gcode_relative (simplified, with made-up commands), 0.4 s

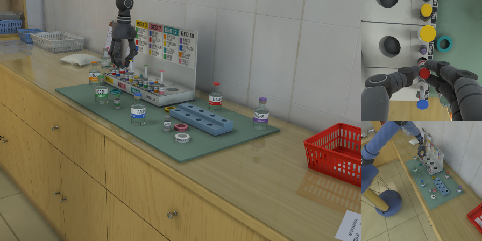R 637 -611 127, -2 3 -100, -74 67 3, 8, tips 0 -14 176, 15 14 178, -15 17 178. Base. Camera -1157 -1157 544, 93 14 -34, 17 -99 4

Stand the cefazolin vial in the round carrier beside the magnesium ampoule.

G91 G1 X2.9 Y-0.4 Z-11.0 A-0.2 B1.7 C0.0 S0.0
